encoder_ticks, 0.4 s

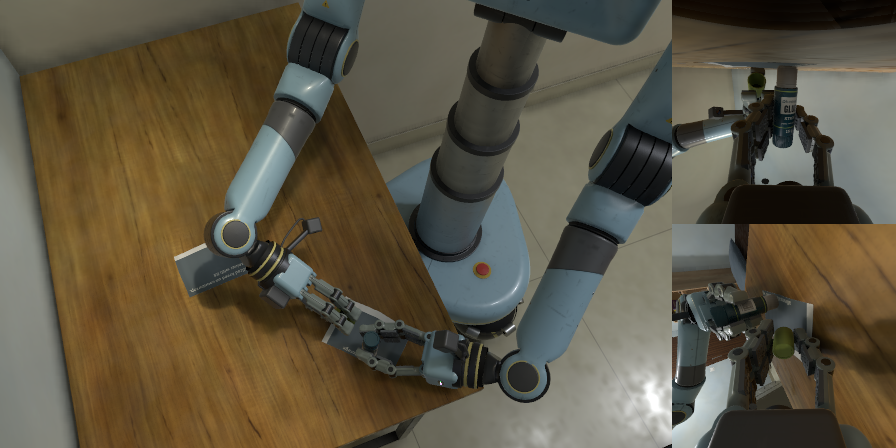R joints 24 3 55 61 -81 -9, 500 -79 774, 6 84 -54, -4 -54 -84, 23. L joints 31 -5 36 77 -72 68, 530 -33 804, 15 -96 -25, 99 15 1, 19. Torso joints 499. Camera 768 28 1670, -42 -19 -89, -41 91 0
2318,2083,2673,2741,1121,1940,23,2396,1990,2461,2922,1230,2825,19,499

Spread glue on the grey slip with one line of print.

2318,2082,2666,2738,1123,1939,0,2381,2023,2506,2931,1199,2850,0,499
